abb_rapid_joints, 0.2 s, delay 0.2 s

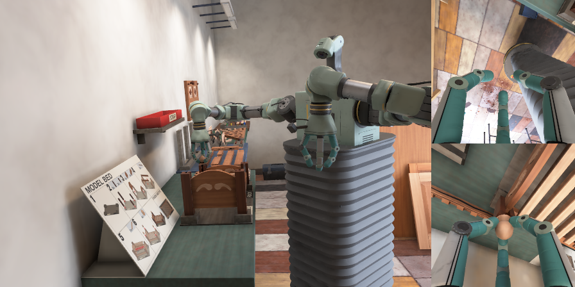R joints 37 85 -29 109 -132 122 112, 361 -503 160, 1 1 -100, 67 74 2, 19, tips 0 -17 145, 16 10 145, -15 8 145. L joints 97 49 -74 125 -119 126 -46, 388 205 254, 1 -6 -100, 18 -98 6, 38, tips 0 28 147, 23 -13 147, -23 -13 146. Torso joints 350. Base. Camera 1166 828 506, -55 -82 -17, -82 57 -8
T_ROB_R: MoveAbsJ [37.2,85.1,-28.7,109.3,-132.5,121.7,112.0], vmax, fine, tool0;
T_ROB_R: g_MoveTo 19.4;
T_ROB_R: Set_thumb [0.0,-16.5,145.3];
T_ROB_R: Set_index [16.2,10.0,145.2];
T_ROB_R: Set_middle [-15.4,8.4,145.3];
T_ROB_L: MoveAbsJ [96.9,49.3,-74.2,124.7,-118.7,126.0,-46.2], vmax, fine, tool0;
T_ROB_L: g_MoveTo 38.1;
T_ROB_L: Set_thumb [0.0,27.9,147.1];
T_ROB_L: Set_index [23.0,-13.2,146.7];
T_ROB_L: Set_middle [-23.2,-13.4,146.4];
Set_torso [350.0];
Set_base [0.0,0.0,0.0];

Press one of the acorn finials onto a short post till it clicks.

T_ROB_R: MoveAbsJ [34.5,85.4,-28.8,109.4,-130.8,117.6,114.1], vmax, fine, tool0;
T_ROB_R: g_MoveTo 4.2;
T_ROB_R: Set_thumb [0.0,6.4,132.3];
T_ROB_R: Set_index [-13.1,-5.8,124.3];
T_ROB_R: Set_middle [13.9,-8.2,124.3];
T_ROB_L: MoveAbsJ [96.9,49.2,-74.2,124.6,-118.7,126.1,-46.2], vmax, fine, tool0;
T_ROB_L: g_MoveTo 38.3;
T_ROB_L: Set_thumb [0.0,28.0,147.1];
T_ROB_L: Set_index [23.3,-13.3,146.9];
T_ROB_L: Set_middle [-23.5,-13.4,146.4];
Set_base [0.0,-0.1,0.0];
